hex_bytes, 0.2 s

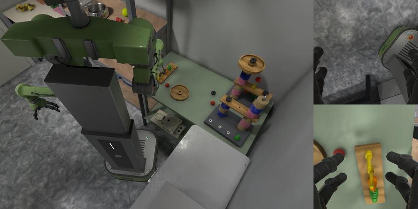R -25 1074 989, 2 100 0, -71 1 70, 66, tips 19 -41 146, 18 40 147, -18 41 146, -18 -41 146. L -792 1100 658, 0 100 0, 91 0 40, 126, tips 18 74 147, 18 -74 147, -18 -74 147, -18 74 147. Base. Camera 1942, -3 84 54, 100 3 0

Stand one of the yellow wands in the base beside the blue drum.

81B84E8277FB8127EE79D800800800800800800800800800800800800800800800800800800000800800800800800800800800800800800800800800800
